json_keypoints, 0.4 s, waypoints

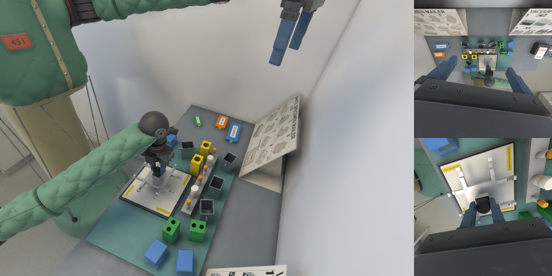R 642 46 124, 0 0 -100, 98 21 0, 30. L 912 158 609, 0 0 -100, 0 -100 0, 110. Base. Camera 1001 -279 740, -35 64 -68, 82 56 11
{"right": {"points": [641.6, 46.7, 244.2, 617.1, 41.1, 124.2, 666.2, 51.6, 124.2]}, "left": {"points": [912.2, 158.4, 728.9, 912.3, 93.1, 609.0, 912.3, 223.1, 608.7]}, "base": [0.0, 0.0, 0.000]}

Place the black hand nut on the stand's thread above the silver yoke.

{"right": {"points": [641.1, 48.1, 243.2, 611.7, 40.8, 123.3, 670.3, 54.7, 123.1]}, "left": {"points": [912.3, 158.9, 728.8, 912.4, 93.5, 609.0, 912.4, 223.5, 608.7]}, "base": [0.1, -0.1, 0.000]}
